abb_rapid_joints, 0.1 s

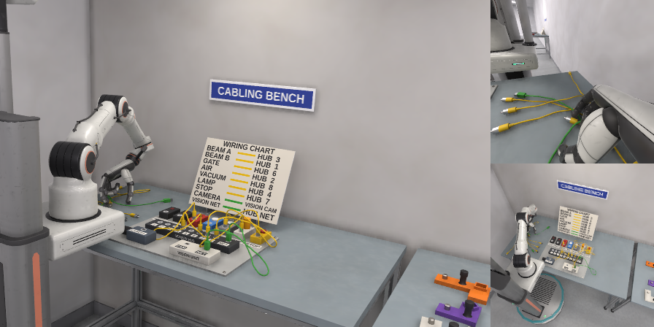R joints -23 62 64 -119 -120 108, 496 237 22, -32 -40 -86, -78 63 0, 44, tips 21 21 175, 22 111 175, 9 62 105, -14 57 94, -31 55 84. Torso joints 573. Base. Camera -961 -1194 671, 85 47 -22, 50 -87 6
MoveAbsJ [-23.0,61.9,63.7,-119.1,-119.8,107.8], vmax, fine, tool0;
g_MoveTo 44.1;
Set_thumb [21.4,20.8,175.2];
Set_index [21.5,110.7,174.9];
Set_middle [8.6,61.7,105.4];
Set_ring [-14.5,57.3,94.1];
Set_little [-30.6,55.4,84.3];
Set_torso [572.6];
Set_base [0.0,0.0,0.0];

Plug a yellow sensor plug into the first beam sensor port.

MoveAbsJ [-23.0,61.1,64.3,-118.9,-120.1,108.1], vmax, fine, tool0;
g_MoveTo 30.9;
Set_thumb [22.4,30.8,159.3];
Set_index [23.5,99.7,155.9];
Set_middle [8.3,61.9,105.3];
Set_ring [-14.6,57.7,93.6];
Set_little [-30.3,55.5,84.1];
